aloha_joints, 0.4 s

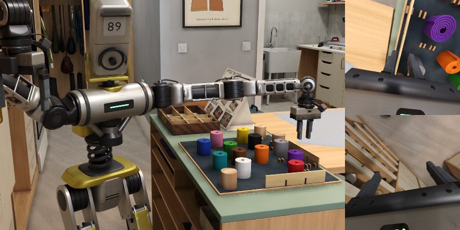R joints 163 50 -139 72 -56 115 -116, 378 -413 390, 0 0 -100, 81 59 0, 110. L joints 93 67 -82 30 -98 96 -60, 398 677 107, 0 -1 -100, -39 -92 1, 28. Torso joints 425. Base. Camera 1350 -712 602, -77 59 -24, 61 79 -1
[1.619, 1.175, -1.433, 0.529, -1.712, 1.682, -1.056, 0.26, 2.839, 0.878, -2.428, 1.259, -0.979, 2.014, -2.018, 1.00, 0.425, 0.000, 0.000, 0.000]

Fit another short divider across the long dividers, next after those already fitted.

[1.535, 1.180, -1.425, 0.524, -1.669, 1.618, -1.061, 0.26, 2.837, 0.877, -2.428, 1.258, -0.979, 2.014, -2.019, 1.00, 0.425, 0.000, 0.000, 0.000]
